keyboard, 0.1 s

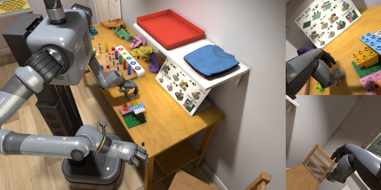R -15 748 367, 46 88 -10, 85 -47 -22, 44, tips 17 16 124, 26 77 125, 6 77 125, -13 40 67. L -75 997 957, 0 100 0, -85 0 -53, 44, tips 17 -16 124, 26 -77 125, 6 -77 125, -13 -40 66. Base. Camera 1045, 0 72 69, 100 -1 0

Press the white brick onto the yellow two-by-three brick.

L> d1 f6 x1
